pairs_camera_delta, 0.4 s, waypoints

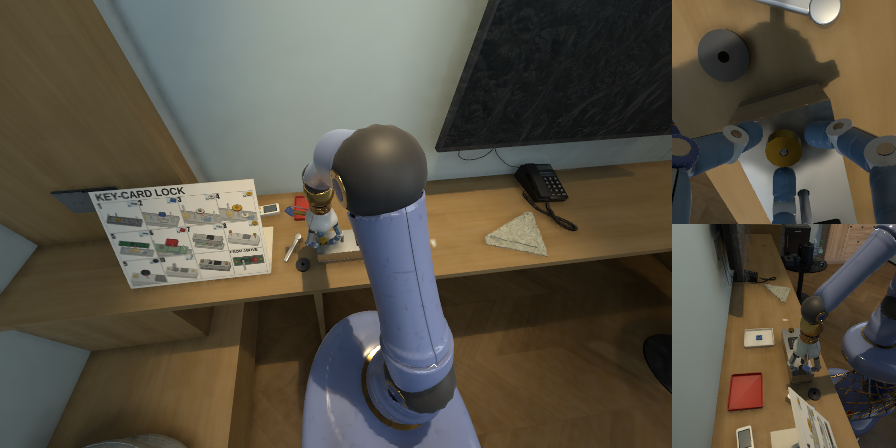R -41 49 755, 0 62 78, 65 -60 47, 36, tips 0 -26 147, 22 13 146, -22 13 147. Camera 701, 0 -63 -78

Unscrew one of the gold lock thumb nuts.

position x=+0 y=+1 z=+0 rotation rx=+0.4 ry=+35.0 rz=+43.8 grip=-2 thumb thumb_x=+0 thumb_y=+2 thumb_z=+0 index index_x=+0 index_y=+0 index_z=+0 middle middle_x=+1 middle_y=-1 middle_z=+0
